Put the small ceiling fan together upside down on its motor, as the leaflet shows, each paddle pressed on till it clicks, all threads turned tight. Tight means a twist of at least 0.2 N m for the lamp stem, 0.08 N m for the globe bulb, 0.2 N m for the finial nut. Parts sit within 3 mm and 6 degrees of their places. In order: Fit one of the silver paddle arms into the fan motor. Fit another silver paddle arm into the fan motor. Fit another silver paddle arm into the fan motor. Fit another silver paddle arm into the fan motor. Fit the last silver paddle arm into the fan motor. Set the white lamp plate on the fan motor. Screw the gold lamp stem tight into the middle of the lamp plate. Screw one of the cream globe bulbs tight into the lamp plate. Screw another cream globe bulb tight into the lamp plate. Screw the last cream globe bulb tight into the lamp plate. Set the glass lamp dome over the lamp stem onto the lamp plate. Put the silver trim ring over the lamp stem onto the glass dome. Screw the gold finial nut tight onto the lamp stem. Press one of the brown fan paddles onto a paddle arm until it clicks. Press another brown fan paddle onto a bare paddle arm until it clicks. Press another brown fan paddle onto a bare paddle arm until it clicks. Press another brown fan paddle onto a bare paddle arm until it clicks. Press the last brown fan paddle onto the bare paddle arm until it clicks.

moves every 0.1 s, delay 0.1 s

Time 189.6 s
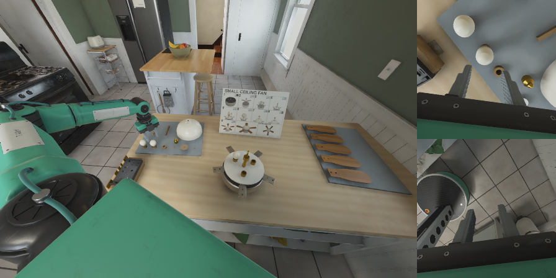C545 R641596193500600500585500447038e603557110 L415644394500600500571500570048e365559321 E530545

hold
hold
hold
hold
hold
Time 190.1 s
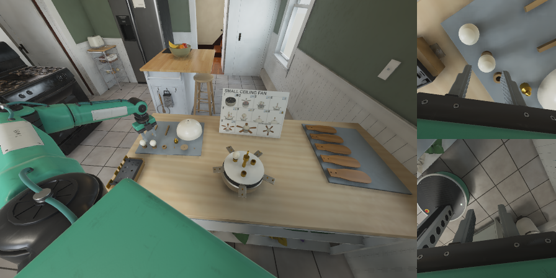C545 R641596193500600500585500447038e603557110 L412645395500600500568500573048e365559320 E530545

L502499499
hold
hold
hold
L499509499500499500500
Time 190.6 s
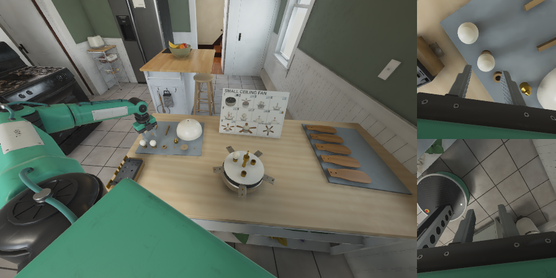C545 R641596193500600500585500447038e603557110 L413645395500600500568500573048e365559321 E530545

L499518498500497501500
L499520499
L499518499501499500500
L500516499e503499506
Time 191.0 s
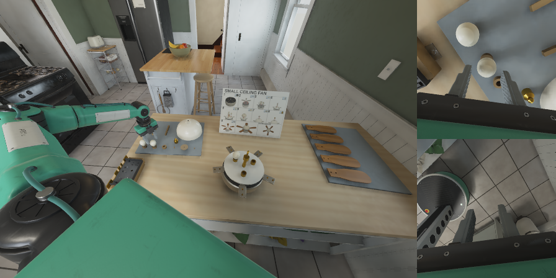C545 R641596193500600500585500447038e603557110 L413651395499600500566501575048e367561322 E530545

L500513499
L500506500
L499502498
hold
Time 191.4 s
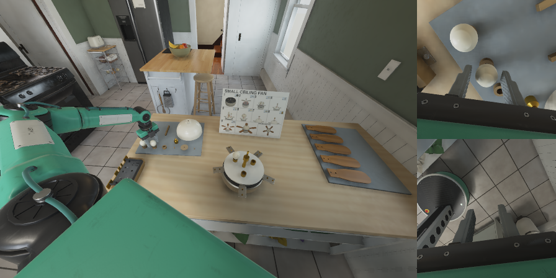C545 R641596193500600500585500447038e602557110 L413657395499600500566500575048e368561324 E530545

L500499499500500500481
hold
hold
hold
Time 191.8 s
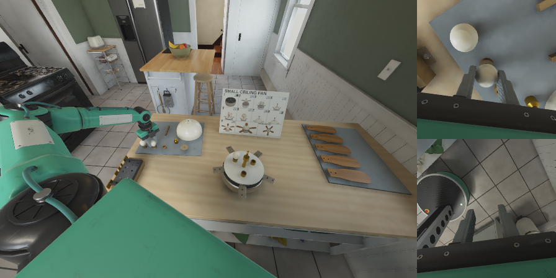C545 R641596193500600500585500447038e603557110 L413657395499600500566500575034e368561324 E530545

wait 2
L500487499
L502475498500499500500
L512465492500491500500
L526463486500483500500
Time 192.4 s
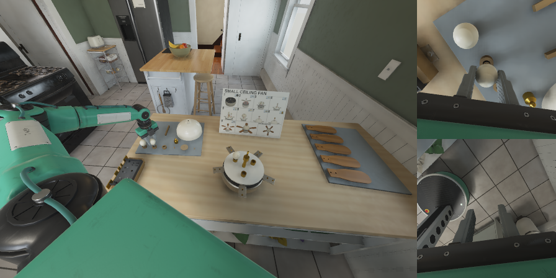C545 R641596193500600500585500447038e603557109 L413652394499600500565500576034e367560322 E530545

L539469480500474500500
L548477475500468500500
L553481473499465499500
L553482473499464499500
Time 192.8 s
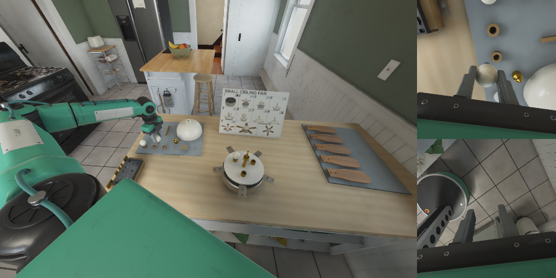C545 R641596193500600500585500447038e603557110 L432638385499600501528499596034e367559323 E530545

L552482472499465499500
L552482472500465500500e517497521
Re501502501 L552481472500464500500e522496525
L552481473499465499500e524496525
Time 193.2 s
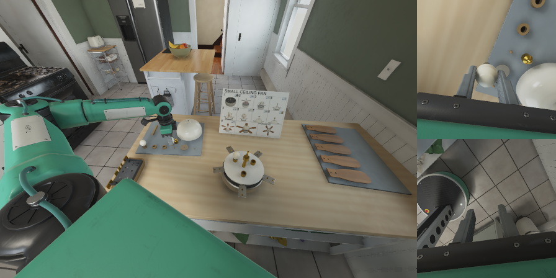C545 R641596193500600500585500447038e602557110 L452632374499600501481499598034e372559329 E530545

L551482473499465499500e529497527
L551482474500464499500e533496528
L551482473500465500500e537497529
L552481472499465499500e542494528
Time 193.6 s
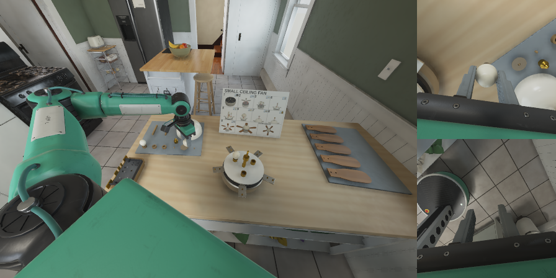C545 R641596193500600500585500447038e602557110 L474623363499600501433499575034e385557340 E530545

L552482473499464499500
L551482473500464499500
L550482473500465500500
L551481473499465500500e556489520
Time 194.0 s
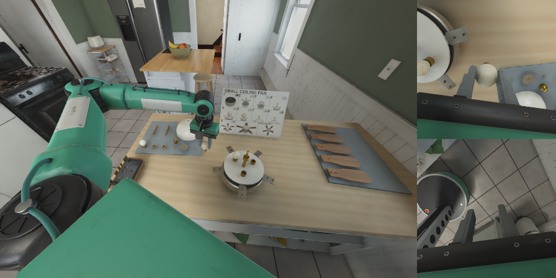C545 R641596193500600500585500447038e602557110 L497615350500600501405499530034e404554352 E530545

Re500500501 L551482473499465499500
L551483473500464499500
L551487474500464499500
L548497475500467499500
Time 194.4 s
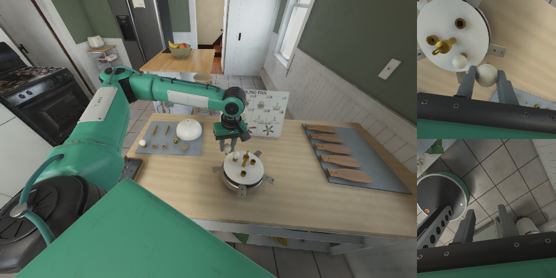C545 R641596193500600500585500447038e602557110 L520608338499600501403500477034e430548359 E530545

L536516481500475499500
L520535488500484499500
L509537494499491499500
L504528496500495499500
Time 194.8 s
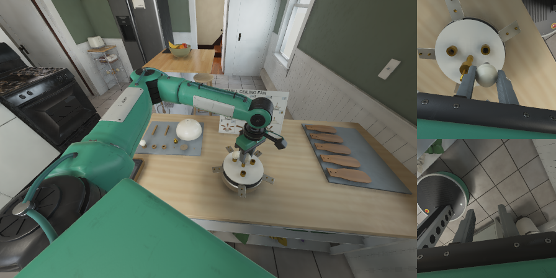C545 R640596193500600500585500447038e601557110 L536614330500600501419500442034e448552361 E530545

L502514498
hold
L499500499500500500500
hold
